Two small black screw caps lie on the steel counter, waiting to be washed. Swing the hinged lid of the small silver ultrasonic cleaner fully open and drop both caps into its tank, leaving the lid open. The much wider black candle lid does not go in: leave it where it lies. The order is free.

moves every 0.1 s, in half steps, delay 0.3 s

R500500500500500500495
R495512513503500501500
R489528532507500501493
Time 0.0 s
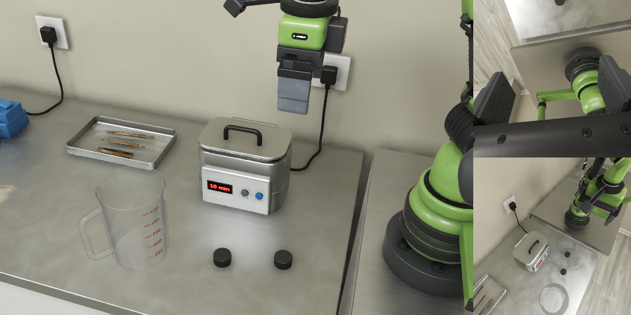C537 R522579390500600500531500595094

R481552558512498503500
R475570578517498503492
R471582592520498506500
R469588599522498505493
R468588600522498505500
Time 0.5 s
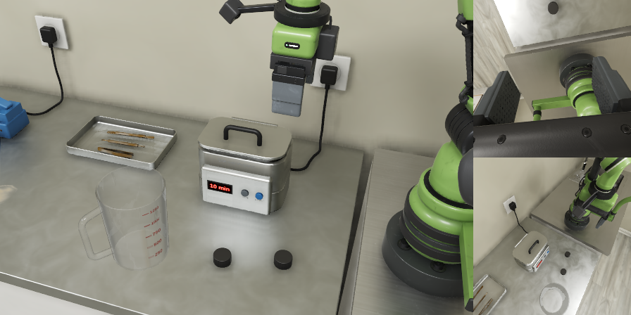C537 R519585396499600504531496595074

R467588602522498505492
R467590602525498506500
R467590602525498506493
R466588600525498506500
R467586598522498505496
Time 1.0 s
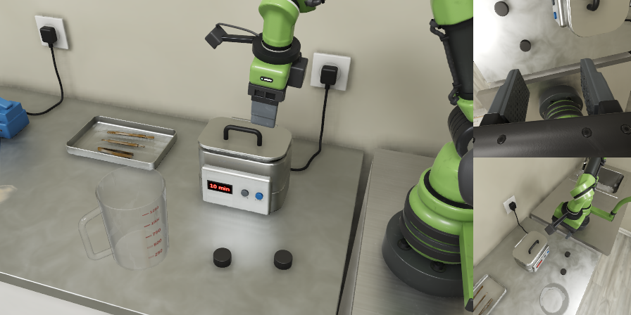C537 R512605419495598521530481594059

R471578587520498506500
R476562571516498506500
R484542550511498504500
hold
hold
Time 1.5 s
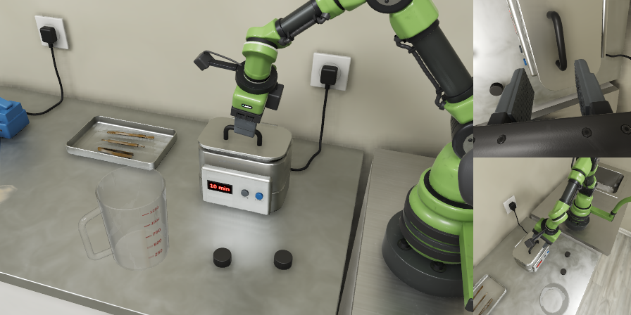C537 R506621436492593535530469590048

hold
hold
R497518508502500499483
R497536517502500499469
R495550522
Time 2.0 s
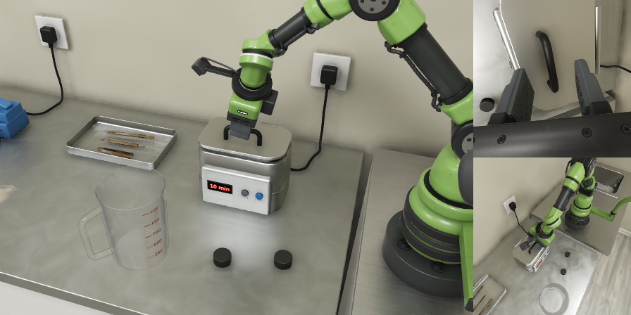C537 R504625441491592538529466590048

R497548521
R498534514
hold
hold
hold
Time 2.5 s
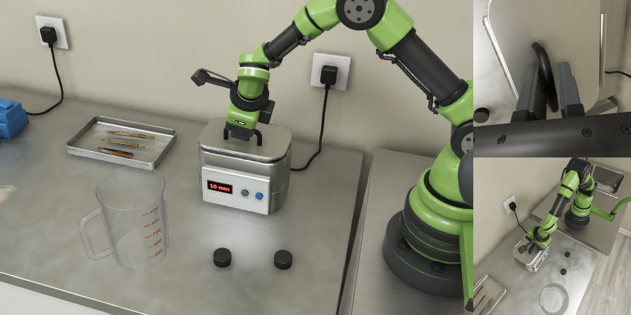C537 R503633445491592538529466589017

hold
R502480510496500502500
R507460519491498504500
R511440532484498508500
R516432543477498509500
R518436551472500511500
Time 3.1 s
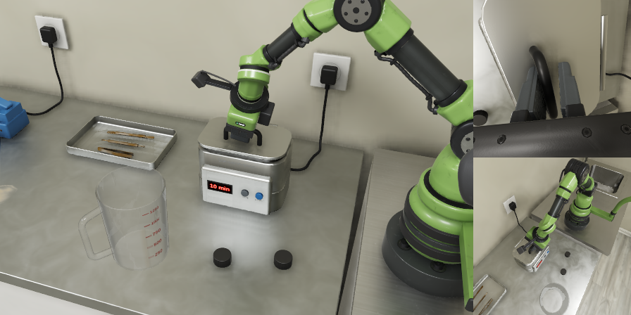C537 R504632446490593536529468590018

R519444553470500512500
R520458555468500513500
R520468555469498515500
R520478555467498515500
R519484553467498515500
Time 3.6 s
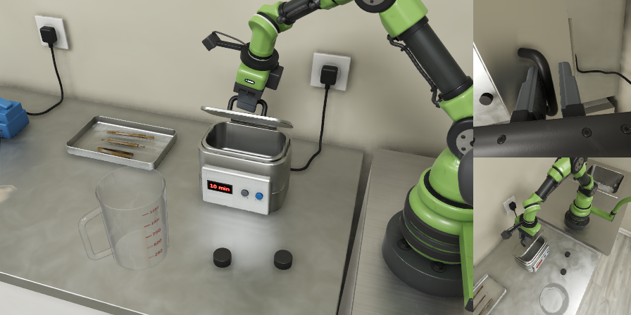C537 R507620456483597518531488594018

R518492551467500515500
R517496550469500515500
R515504546469500515500
R514508544469500515500
R512512539473500513500
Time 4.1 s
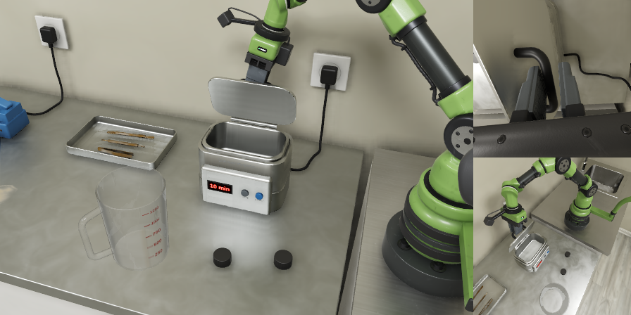C537 R511617465474597497531511594018

R510512531477500511500
R507508519
hold
hold
hold
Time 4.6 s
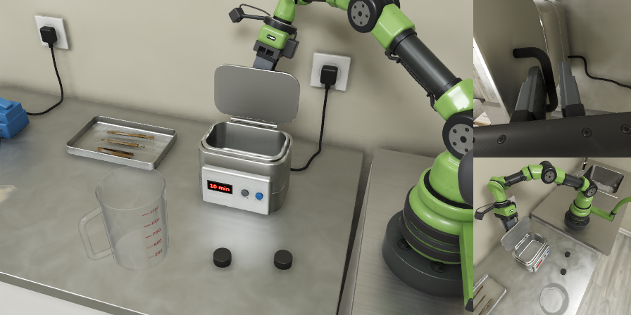C537 R513619473465591477529534589018

hold
R509478505502500499506
R520450504504500498500
R533418495513500496500
R539404479523500491500
R529416449529500486500
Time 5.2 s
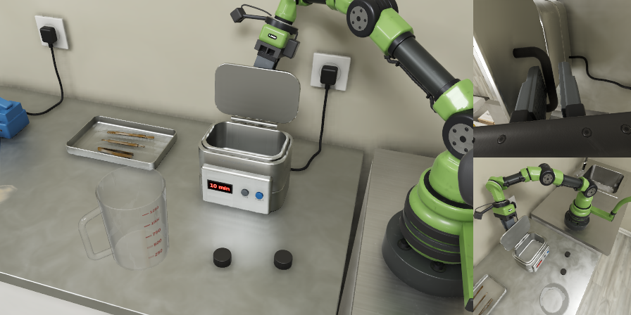C537 R513618474465590476529535589019

R512442419532498483503
R490480396528498480500
R475512388524498480509
R465542388515498480500
R463564394507498481509
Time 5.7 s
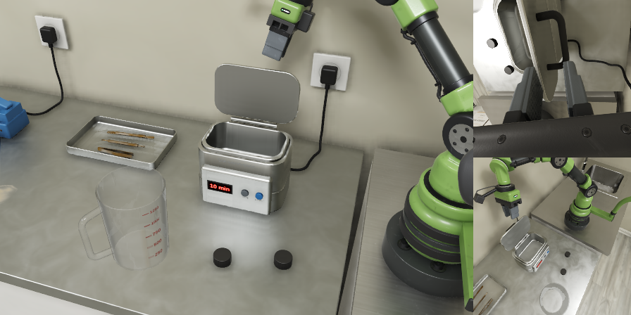C537 R519602468471595490531519593027

R462578401503498483500
R463586404499500483509
R462590407499500483500
R463590409497500484507
R463592409498500487500
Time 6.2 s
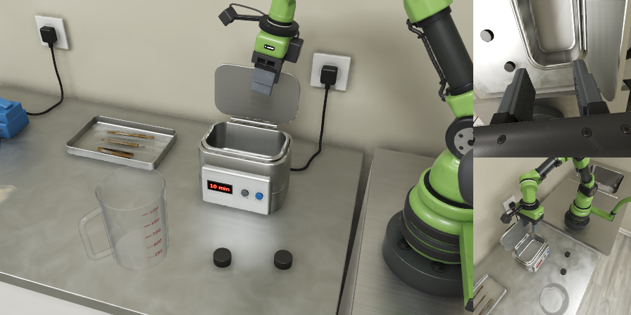C537 R513610445484599501531504595045

R464592411497500488504
R464594411498500490500
R463594413498500492500
R463596413
R464598415498500496500
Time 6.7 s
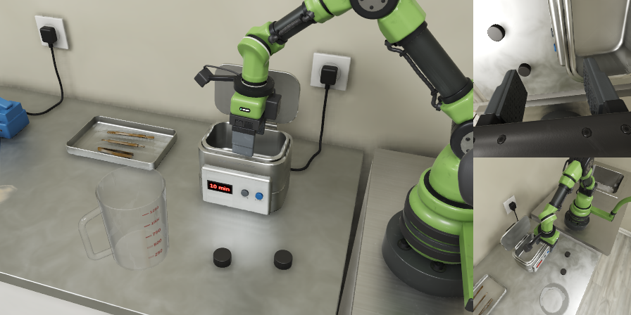C537 R505631424496600501531501595065

R463598418
R465594421
R471580434
R478562449
R485538469
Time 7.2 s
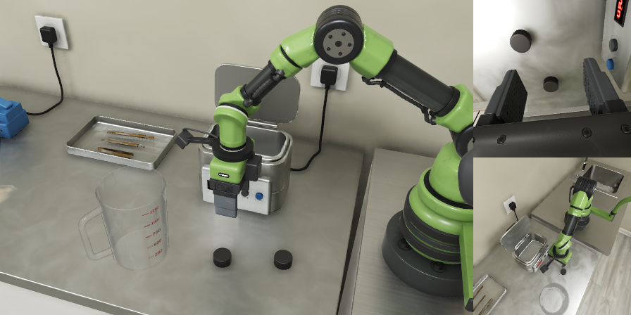C537 R497651406500600500531500595065

hold
hold
hold
hold
R502526499500500500495
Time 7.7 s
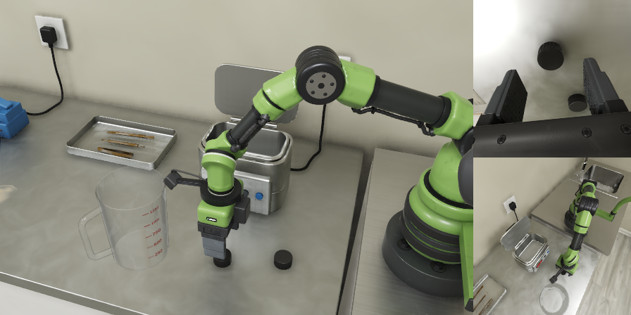C537 R494661398500600500531500595065

R502550499500500500489
R501566497
R501564497
R502544499
R502522499
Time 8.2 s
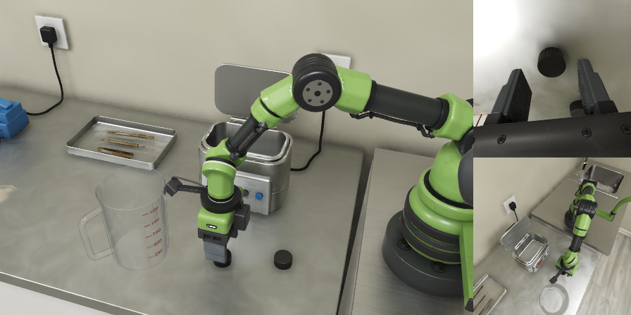C537 R494666398500600500531500595054

hold
R500502500500500500460
R500500500500500500460
R500500500500500500460
R500500500500500500490
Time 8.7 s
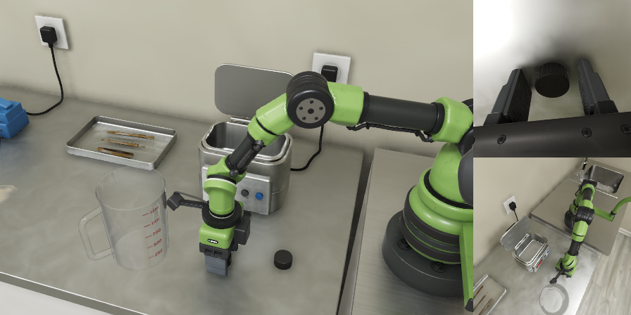C537 R494673397500600500531500595045

R500500500500500500490
R500500500500500500490
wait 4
R500474504
R501446511
R504414527
R508396545
R510386557
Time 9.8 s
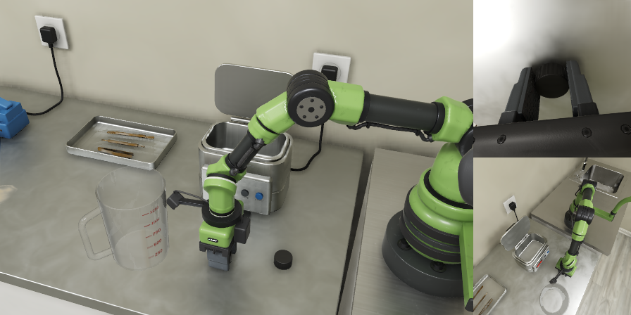C537 R494671398500600500531500595033

R511384566
R511386570
R512392576
R514404589
R518420602
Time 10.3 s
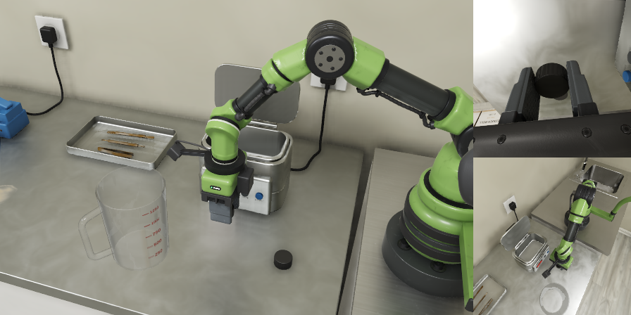C537 R496647409500600500531501595033

R520442617
R520464626
R521490627
R520514621
R516548594
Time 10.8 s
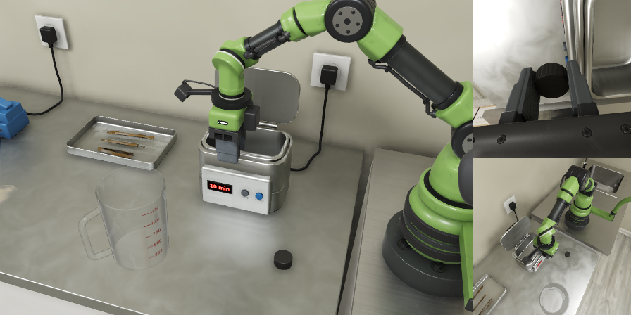C537 R499631431500600499531501595033

R510578562
R504594531
R502592513
R500580504
R500564500501500502513
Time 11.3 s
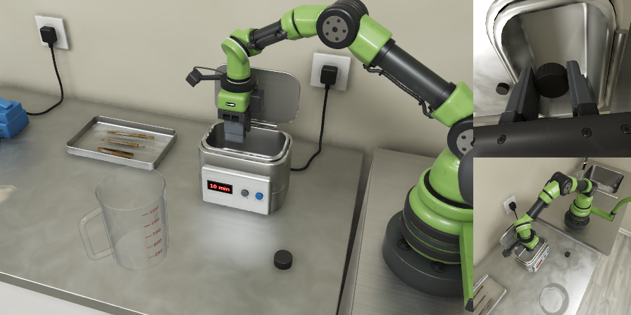C537 R502641449500600499531500595033

R500540500
R500520500500500500500
R500506500
hold
hold
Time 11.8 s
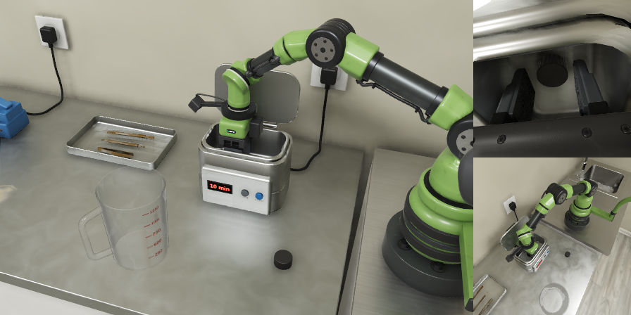C537 R502653449500600500531500595046

R500474500
R500446500
R501410497
R504394489500500500505
R514402460499500498500
R526426428497500495505
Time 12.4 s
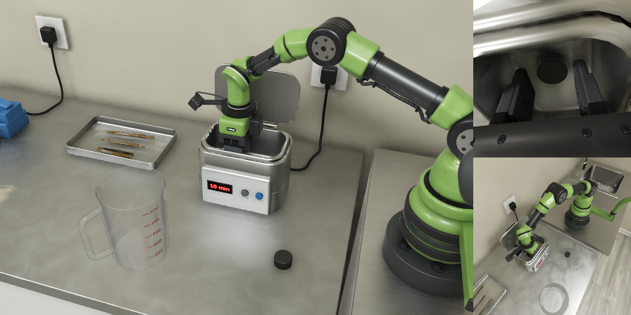C537 R502648449500600500531500595046

R536458399498500492500
R542482383498500490505
R545502377496500491500
R547516376496500491504
R547534380496500491500
